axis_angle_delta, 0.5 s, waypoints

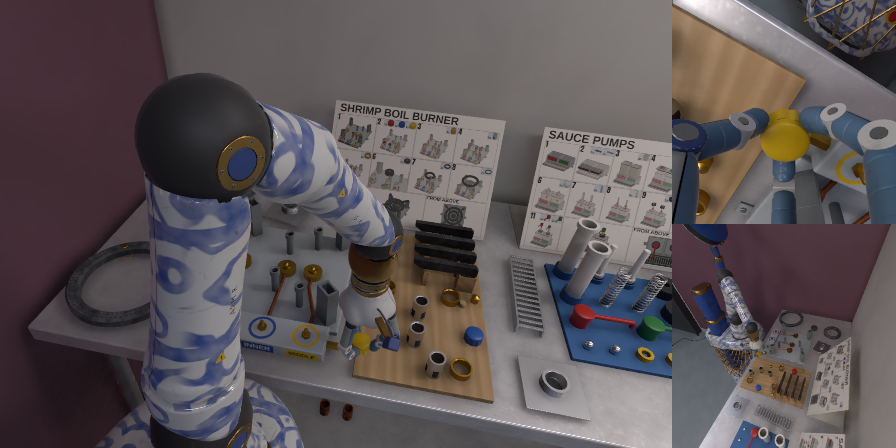R 309 -164 69, 1 -1 -100, 0 100 -1, 28, tips 0 -21 146, 19 10 146, -20 12 146. Base. Camera -159 -168 701, 77 11 -62, 18 -98 6

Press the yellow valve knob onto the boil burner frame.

position: 1.0 9.7 1.2; rotation: 0.22 0.19 -0.96 2.1; gripper: 1.2; thumb: 0.0 1.5 -0.7; index: -2.1 -1.0 -1.1; middle: 2.0 -1.2 -1.1
base: 0.0 0.0 0.0
